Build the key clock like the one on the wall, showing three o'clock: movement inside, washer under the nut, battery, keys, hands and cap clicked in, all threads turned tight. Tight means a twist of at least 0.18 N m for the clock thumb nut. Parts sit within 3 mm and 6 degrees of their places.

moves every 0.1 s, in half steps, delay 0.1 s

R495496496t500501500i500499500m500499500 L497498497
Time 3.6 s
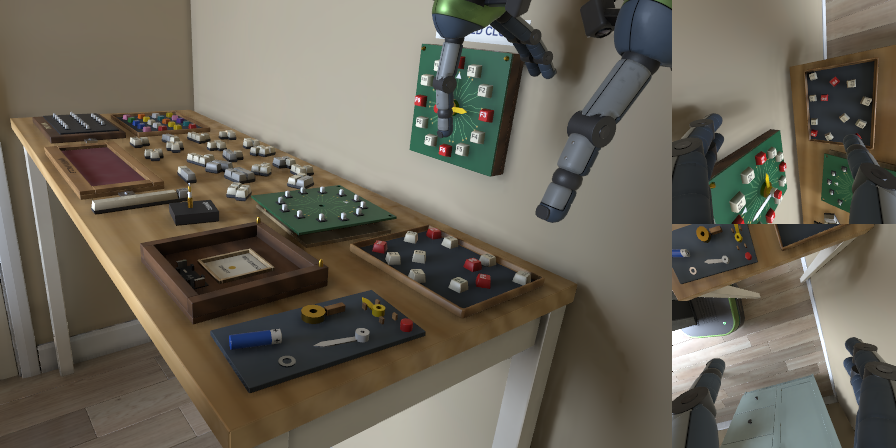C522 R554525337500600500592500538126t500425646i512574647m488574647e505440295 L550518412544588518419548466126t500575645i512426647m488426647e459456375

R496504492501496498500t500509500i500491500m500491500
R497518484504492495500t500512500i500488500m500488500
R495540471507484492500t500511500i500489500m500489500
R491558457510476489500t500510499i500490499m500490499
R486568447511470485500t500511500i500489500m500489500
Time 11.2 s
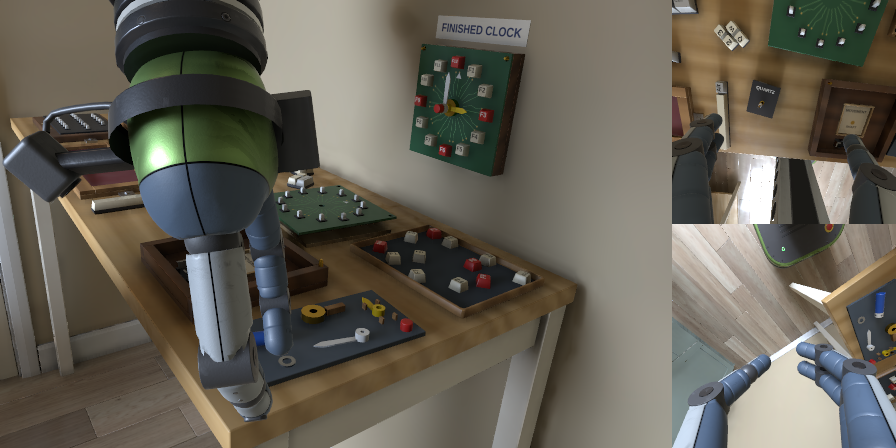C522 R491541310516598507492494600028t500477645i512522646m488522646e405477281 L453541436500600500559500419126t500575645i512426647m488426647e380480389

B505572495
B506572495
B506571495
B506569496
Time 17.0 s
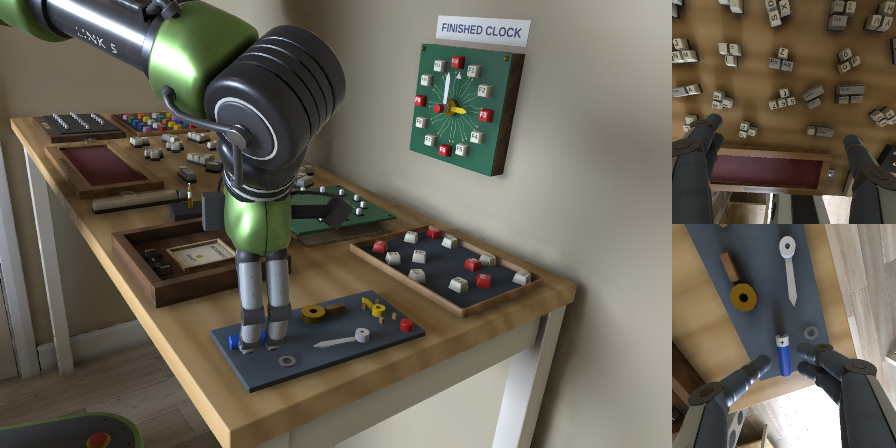C522 R485569358500600500531500405028t500477645i512522646m488522646e417479371 L433541517500600500556500417126t500575645i512426647m488426647e357480476

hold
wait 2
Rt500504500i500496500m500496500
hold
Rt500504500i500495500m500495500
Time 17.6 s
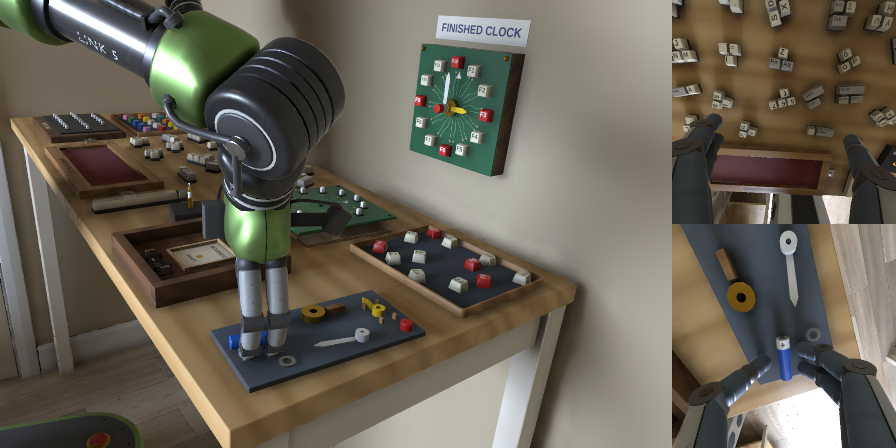C522 R485571358500600500531500405027t500478645i512521646m488521646e418478371 L433541517500600500556500417126t500575645i512426647m488426647e357480476

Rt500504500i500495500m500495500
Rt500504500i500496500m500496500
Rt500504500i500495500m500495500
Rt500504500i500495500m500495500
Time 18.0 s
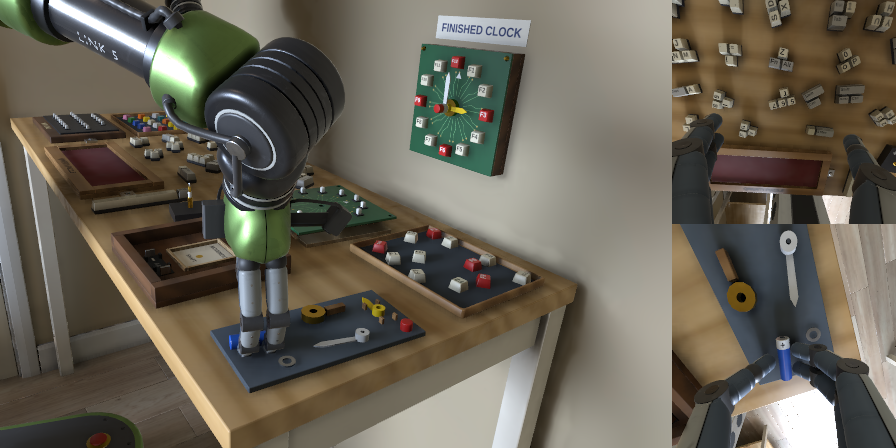C522 R485571358500600500531500405017t500482645i512516646m488516646e418478371 L433541517500600500556500417126t500575645i512426647m488426647e357480476

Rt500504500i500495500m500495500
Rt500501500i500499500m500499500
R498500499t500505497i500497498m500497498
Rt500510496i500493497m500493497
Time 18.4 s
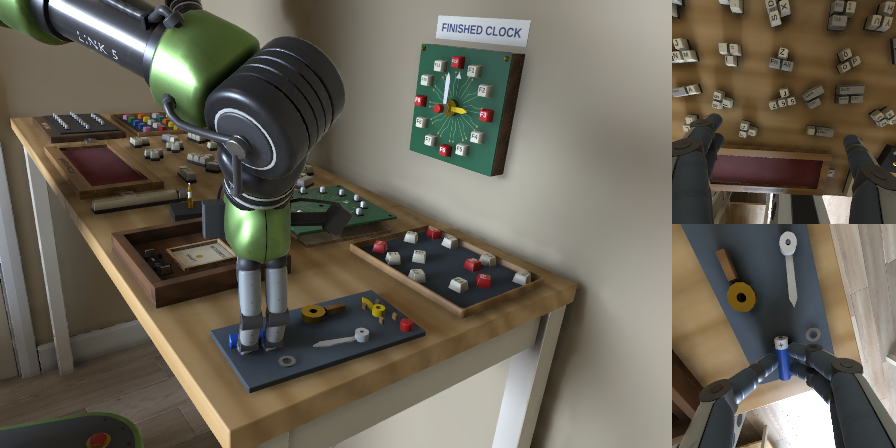C522 R485570358500600500531500405011t500485646i512513647m488513647e418478371 L433541517500600500556500417126t500575645i512426647m488426647e357480476

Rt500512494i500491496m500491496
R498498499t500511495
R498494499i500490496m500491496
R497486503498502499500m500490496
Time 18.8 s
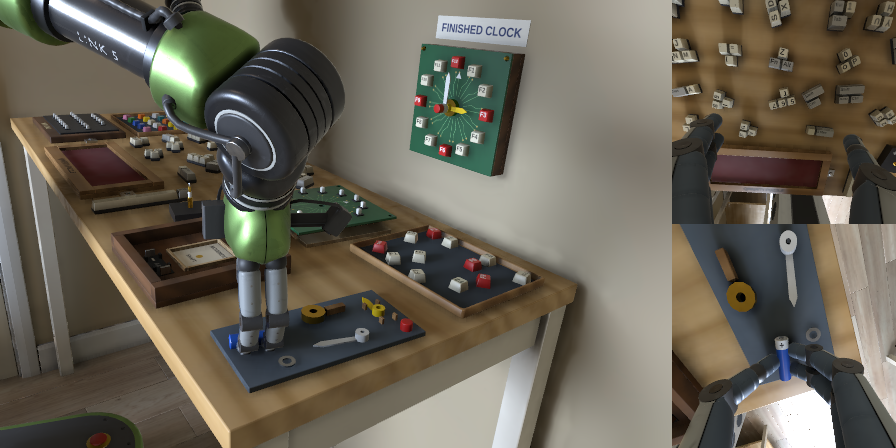C522 R485571358500600500531500405008t500487644i512512646m488512646e418478371 L433541517500600500556500417126t500575645i512426647m488426647e357480476

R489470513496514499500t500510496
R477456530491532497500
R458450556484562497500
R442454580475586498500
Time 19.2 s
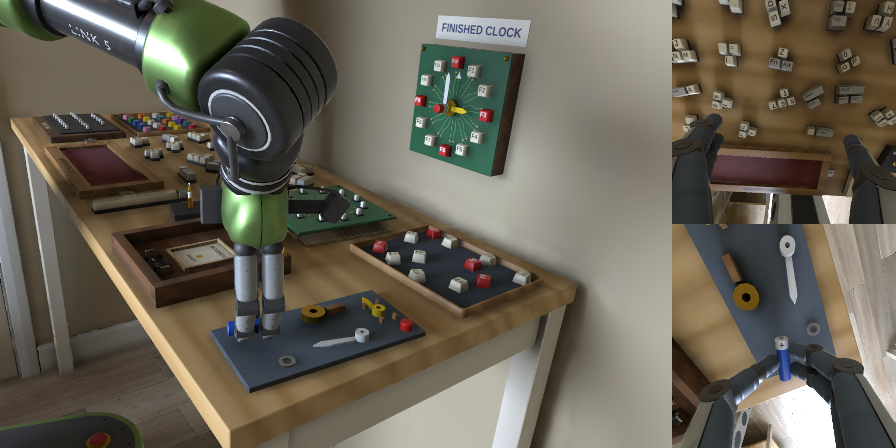C522 R484567360500600498524498403008t500487644i512512646m488512646e413479373 L433541517500600500556500417126t500575645i512426647m488426647e357480476

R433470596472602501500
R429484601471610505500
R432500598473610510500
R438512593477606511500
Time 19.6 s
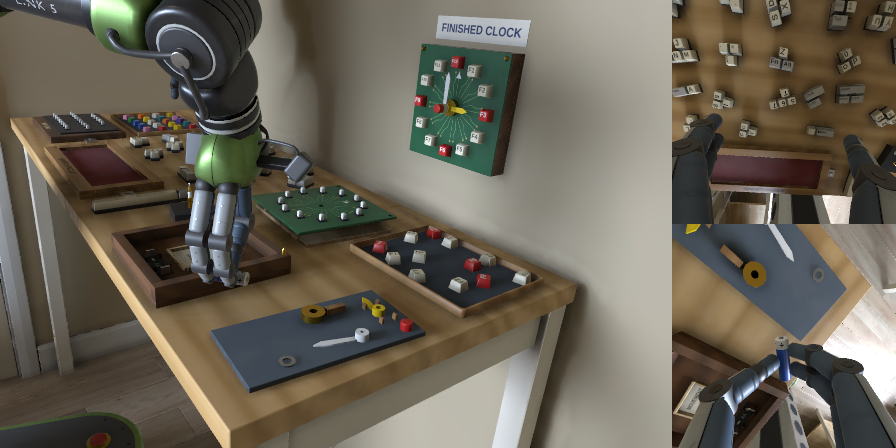C522 R474561374493598482470481406008t500487644i512512646m488512646e390480380 L433541517500600500556500417126t500575645i512426647m488426647e357480476

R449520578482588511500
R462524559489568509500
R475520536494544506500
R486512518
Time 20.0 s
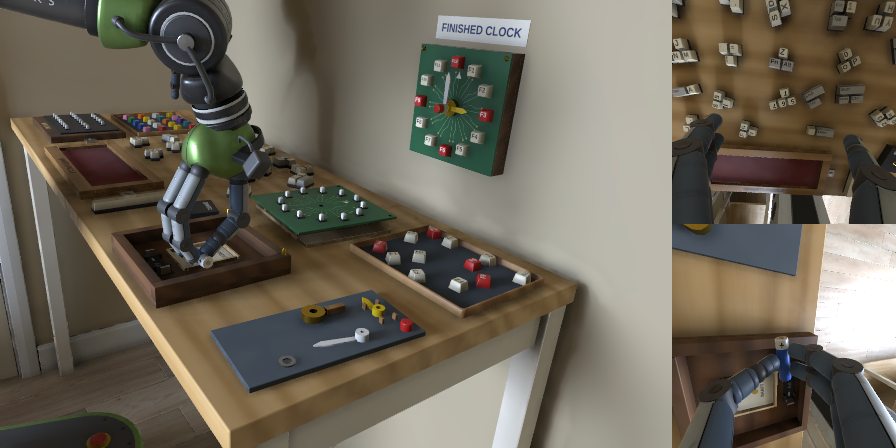C522 R464563388476595478429467438008t500487644i512512646m488512646e384479376 L433541517500600500556500417126t500575645i512426647m488426647e357480476

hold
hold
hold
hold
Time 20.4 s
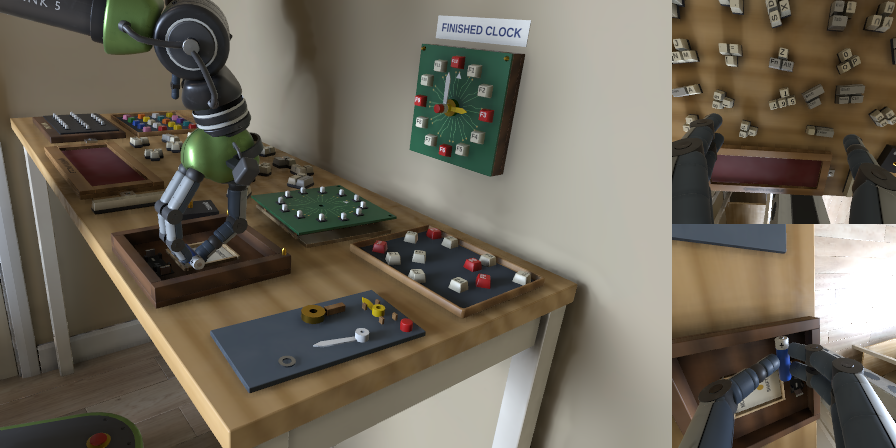C522 R463565390472594480423466446008t500487644i512512646m488512646e385479375 L433541517500600500556500417126t500575645i512426647m488426647e357480476

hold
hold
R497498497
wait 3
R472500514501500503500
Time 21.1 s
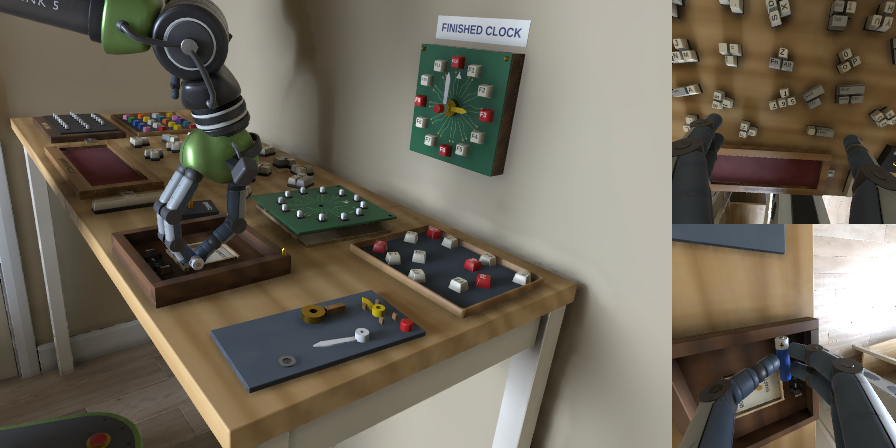C522 R462565390472594480423466446008t500487644i512512646m488512646e384479375 L433541517500600500556500417126t500575645i512426647m488426647e357480476

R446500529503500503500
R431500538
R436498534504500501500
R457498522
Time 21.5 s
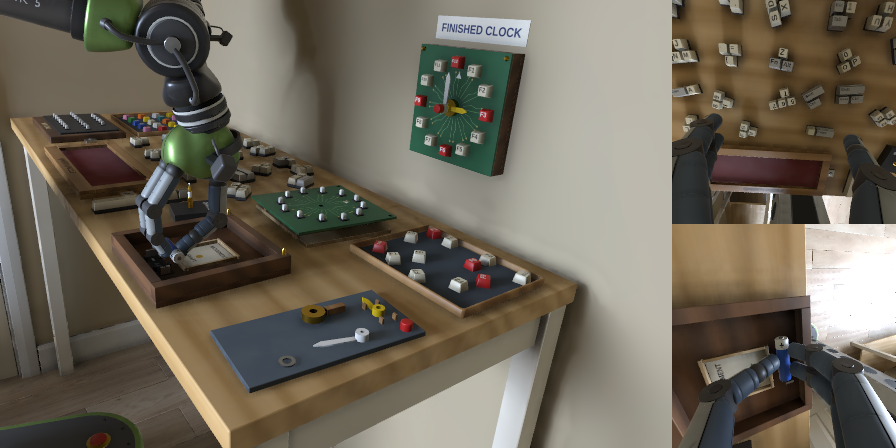C522 R454565395471594481424465445008t500487644i512512646m488512646e380478372 L433541517500600500556500417126t500575645i512426647m488426647e357480476

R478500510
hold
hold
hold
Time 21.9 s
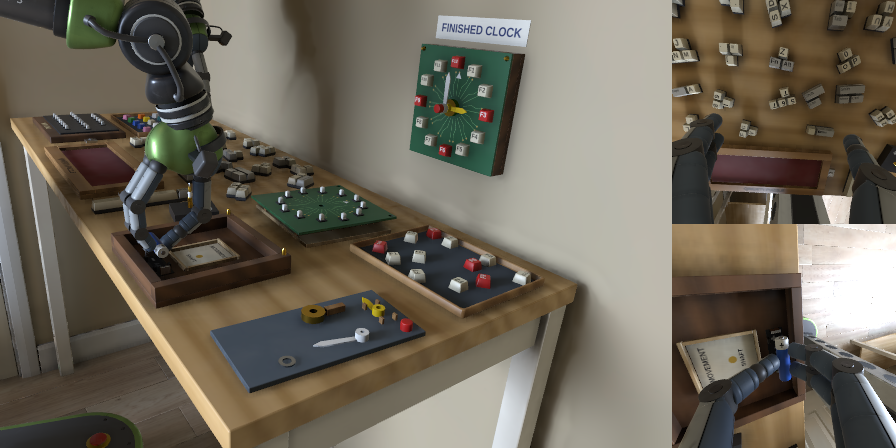C522 R451565397471594482424466445008t500487644i512512646m488512646e377477370 L433541517500600500556500417126t500575645i512426647m488426647e357480476

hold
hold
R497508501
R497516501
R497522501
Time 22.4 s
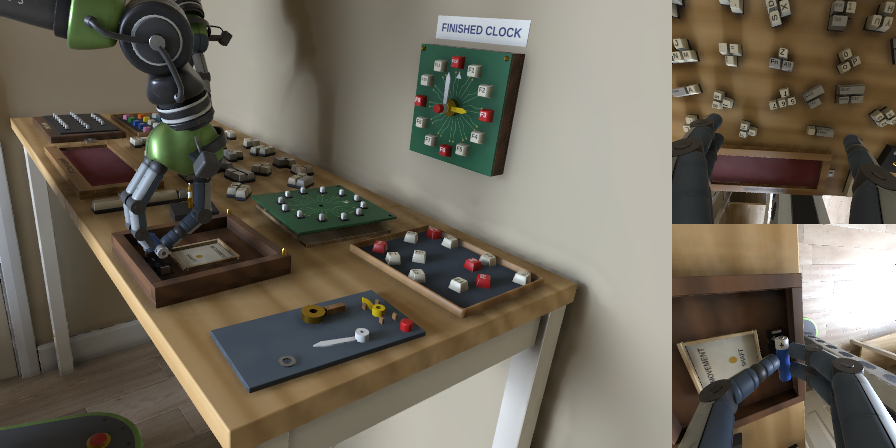C522 R451565397471594482424466445008t500487644i512512646m488512646e377477370 L433541517500600500556500417126t500575645i512426647m488426647e357480476

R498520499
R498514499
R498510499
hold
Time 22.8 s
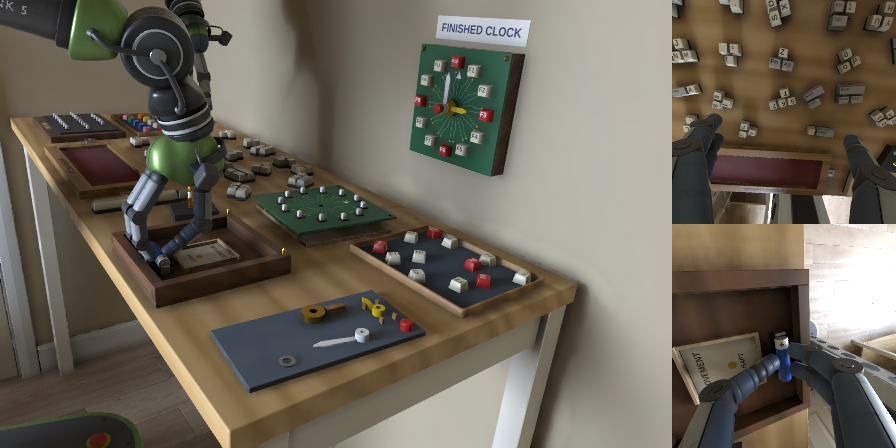C522 R451569397471594482424466445008t500487644i512512646m488512646e378477370 L433541517500600500556500417126t500575645i512426647m488426647e357480476

hold
Rt500509497i500490496
hold
hold
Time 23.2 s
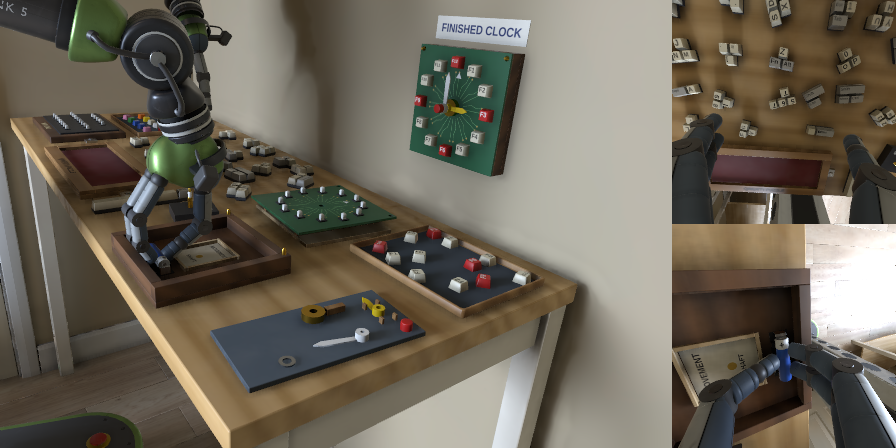C522 R451569397471594482424466445008t500487644i512512646m488512646e379477370 L433541517500600500556500417126t500575645i512426647m488426647e357480476

Rt500505498i500495498m500495498
R498498499t500500499i500499500m500499500
R498482499t500498500i500501500m500501500
R496464499i500501500m500501500
R489464494502500494500i500501500
R483476488506500487500i500503500m500502500
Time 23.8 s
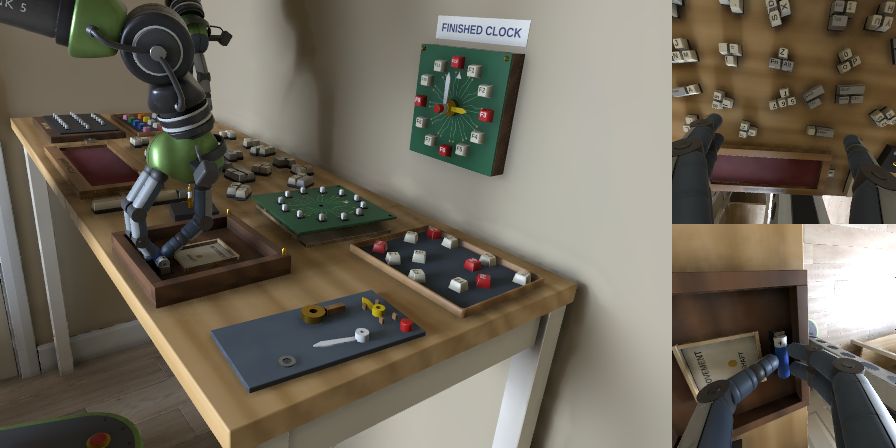C522 R451567397471594482424466445011t500485644i512513646m488513646e378477370 L433541517500600500556500417126t500575645i512426647m488426647e357480476

R478492484507498485500t500499501m500502500
R482496486507498485500t500498501m500502500
R488498492
R493500496502500494500
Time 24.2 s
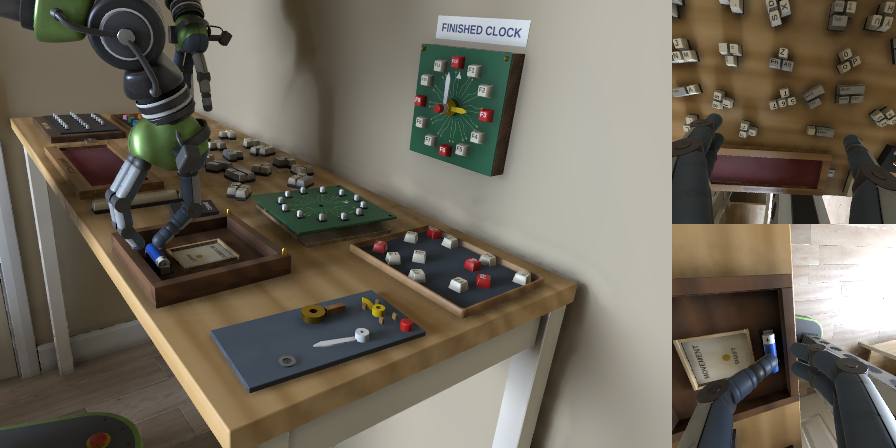C522 R448564395478596485422473443014t500484645i512515646m488515646e370475368 L433541517500600500556500417126t500575645i512426647m488426647e357480476

hold
hold
hold
R501504498
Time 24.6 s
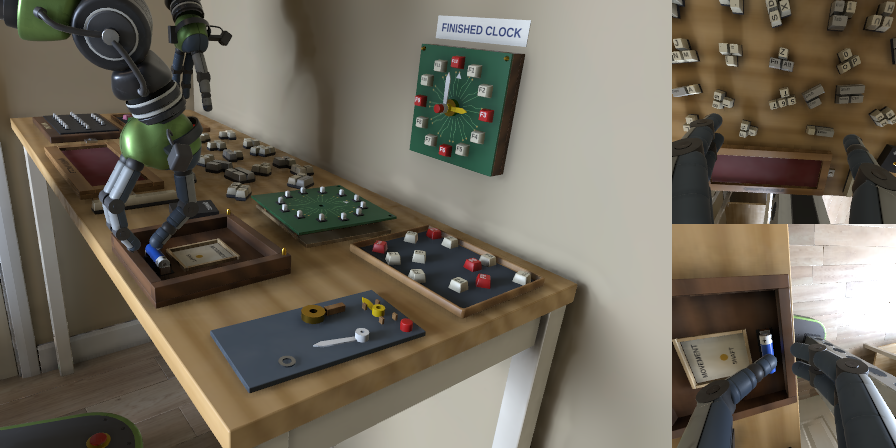C522 R447564395480597486421476443015t500483645i512516646m488516646e368474368 L433541517500600500556500417126t500575645i512426647m488426647e357480476

R501508498
R501514498
R498518499
R498524499t500498501
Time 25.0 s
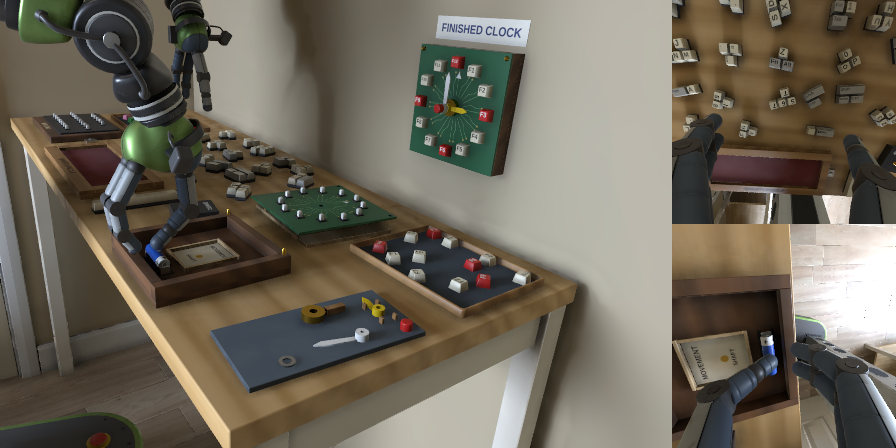C522 R448565395480597486421476443014t500485645i512516646m488516646e369474368 L433541517500600500556500417126t500575645i512426647m488426647e357480476

R497524497t500496502
R499518497t500493503
R500510500t500491504
R500496500t500490504i500500501m500500501
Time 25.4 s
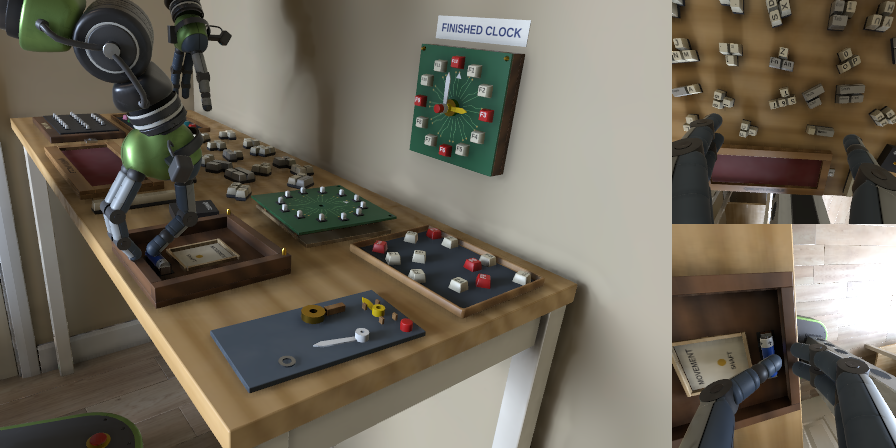C522 R447567395480597486421476443010t500489643i512516646m488516646e369474368 L433541517500600500556500417126t500575645i512426647m488426647e357480476

R501480498t500488504
R501478498t500488504
Rt500490503
Rt500499500
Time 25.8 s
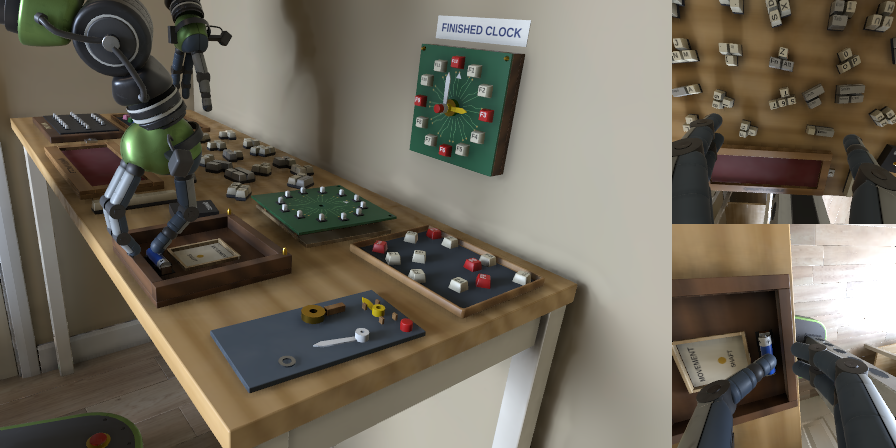C522 R448565395480597486421476443019t500480647i512516647m488516647e369474368 L433541517500600500556500417126t500575645i512426647m488426647e357480476

Rt500504499
Rt500506498
R498498499t500500499i500504500m500504500
R498488499t500490499i500512500m500512500
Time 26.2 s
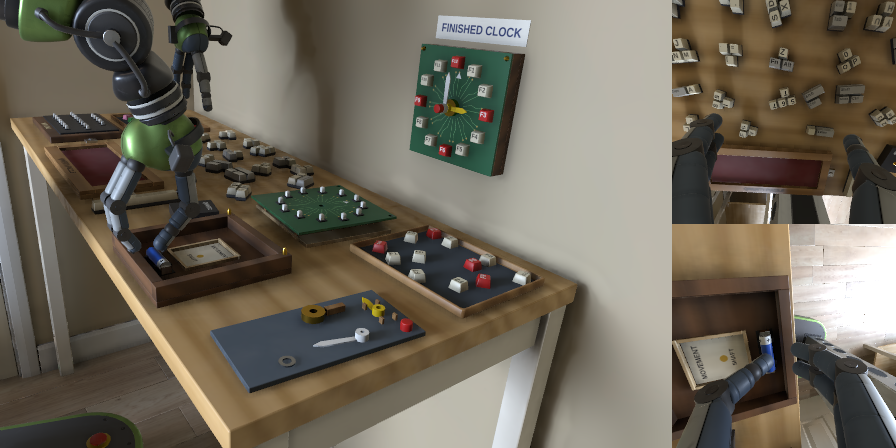C522 R448564395480597486421475443018t500481646i512516647m488516647e368474368 L433541517500600500556500417126t500575645i512426647m488426647e357480476

R499474502t500481500i500520500m500520500
R498464512501492498500t500478500i500522500m500522500
R499460527503478497500
R501464555506454494500
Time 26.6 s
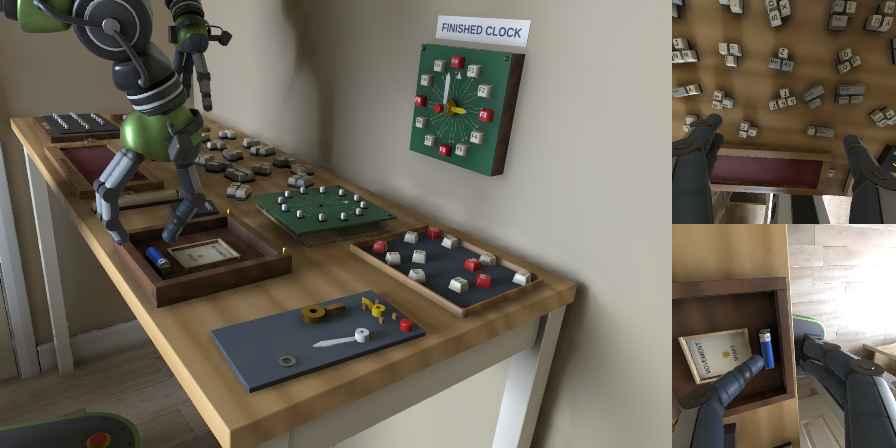C522 R448561395480597486422476443051t500465646i512533647m488533647e367474367 L433541517500600500556500417126t500575645i512426647m488426647e357480476

R502472583509432492500
R503482606513414492500
R503490617515404492500
R502496621518400496500
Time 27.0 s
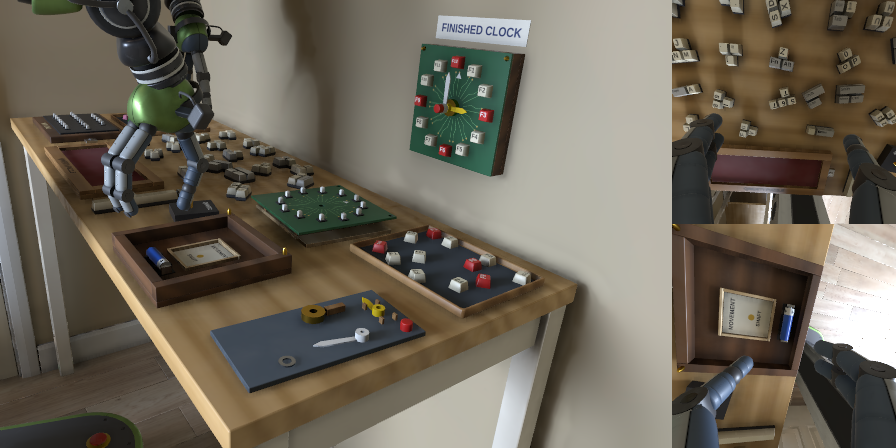C522 R448555407490598484445481419067t500457646i512541647m488541647e371474362 L433541517500600500556500417126t500575645i512426647m488426647e357480476

R504498623520398496500
R504502621521400501500
R504506615520404502500
R504510596518420504500
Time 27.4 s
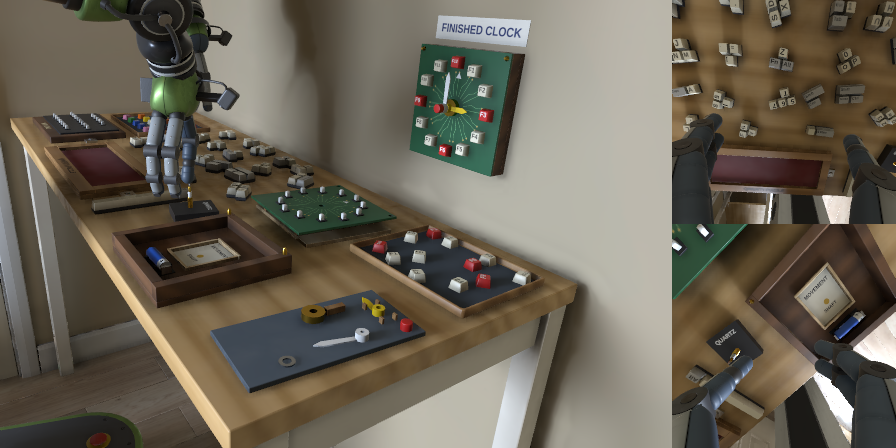C522 R449555428500600491500491400068t500457646i512541647m488541647e383478365 L433541517500600500556500417126t500575645i512426647m488426647e357480476

R503512573513438504500
R501510542508464503500
R500504519
R499500504502496501500
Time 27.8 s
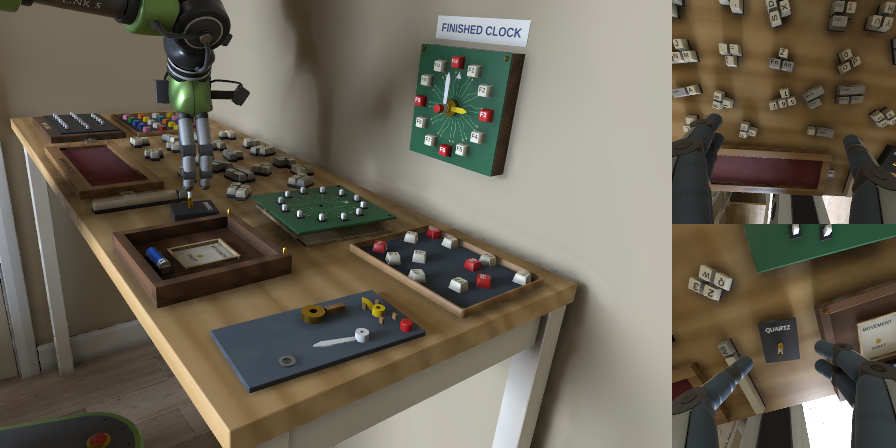C522 R450557443500600499540499408068t500457646i512541647m488541647e393480372 L433541517500600500556500417126t500575645i512426647m488426647e357480476

hold
hold
hold
R498500499
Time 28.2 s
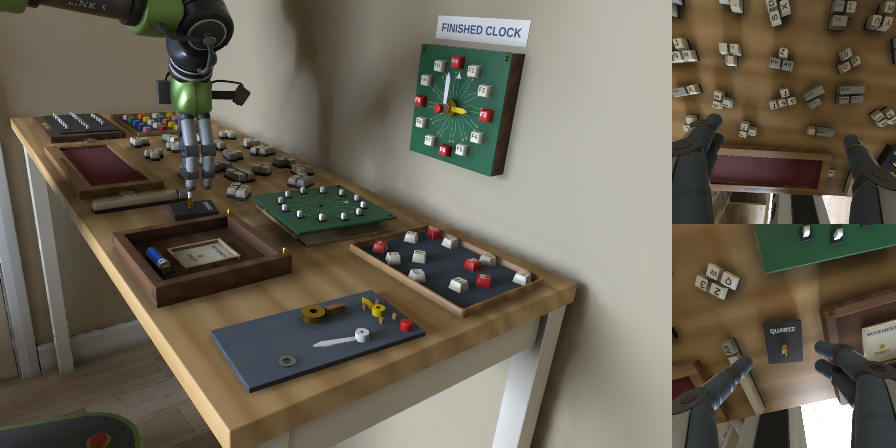C522 R450557443500600500542500409068t500457646i512541647m488541647e394480373 L433541517500600500556500417126t500575645i512426647m488426647e357480476

R496504499
R494514498
R495526496
R497538497
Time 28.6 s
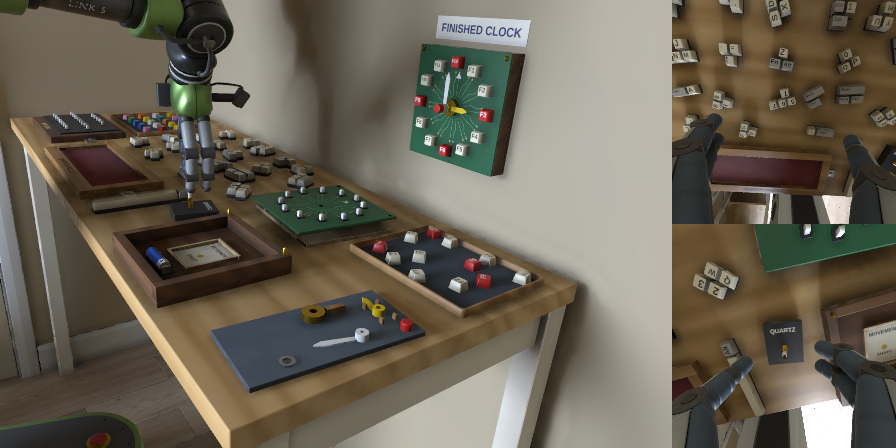C522 R450559443500600500542500409068t500457646i512541647m488541647e394480373 L433541517500600500556500417126t500575645i512426647m488426647e357480476

R498540499
R498536499
R498528499
R498524499
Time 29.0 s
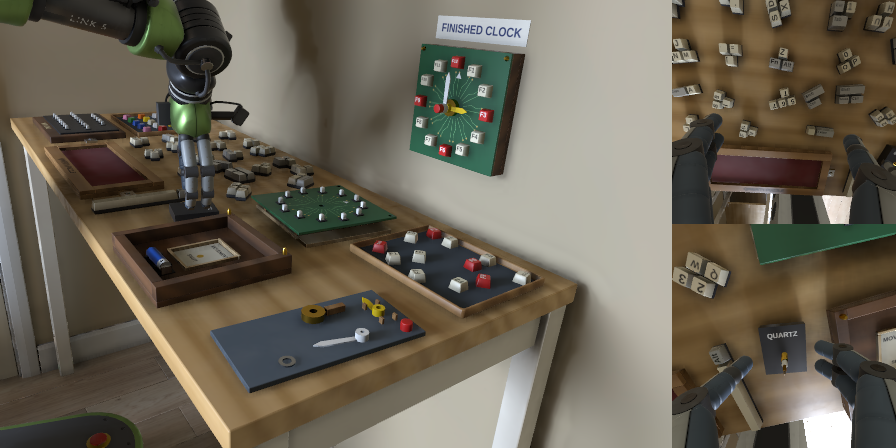C522 R450565443500600500541500409068t500457646i512541647m488541647e395480374 L433541517500600500556500417126t500575645i512426647m488426647e357480476

R498522499
R498522499
R499520497
R499516497
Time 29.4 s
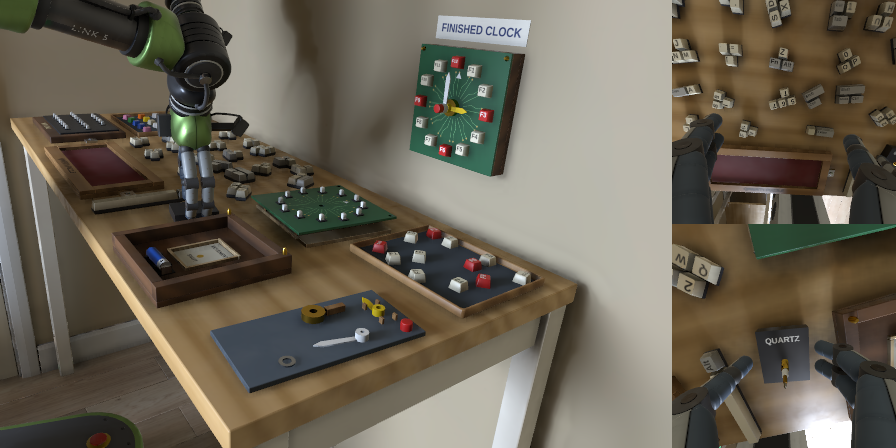C522 R450569443500600500542500409068t500457646i512541647m488541647e397480375 L433541517500600500556500417126t500575645i512426647m488426647e357480476

R499510497
hold
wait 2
Rt500504500i500496500m500496500
Rt500511500i500489500m500489500
